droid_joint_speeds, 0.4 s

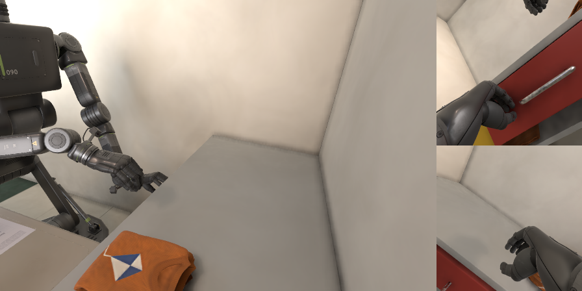R joints 41 23 -44 80 18 -39 33, 642 -101 892, 39 20 -90, 88 20 43, 28, tips 15 25 124, 21 68 125, 4 68 125, -12 69 121, -28 71 109. L joints 34 -5 -63 9 -105 -60 162, 597 134 699, 85 7 -53, -52 -4 -85, 6, tips 15 -36 125, 21 -57 125, 4 -57 125, -13 -58 122, -27 -60 109. Torso joints 342. Base. Camera 1074 -576 1304, -32 86 -40, 92 38 9

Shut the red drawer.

[0.00, 0.00, 0.00, 0.01, 0.00, 0.00, 0.00, 0.71, 0.000, 0.000, 0.000, 0.000, 0.000, 0.000, 0.000, 0.000, 0.000, 0.000, 0.000, 0.000, 0.000, 0.000, 0.000, 0.03, -0.01, -0.10, -0.03, 0.10, 0.01, 0.02, 0.90, 0.000, 0.000, 0.000, 0.000, 0.003, 0.002, 0.000, 0.000, 0.000, 0.000, 0.000, 0.000, 0.000, 0.000, 0.000, 0.000, 0.000, 0.000, 0.000]
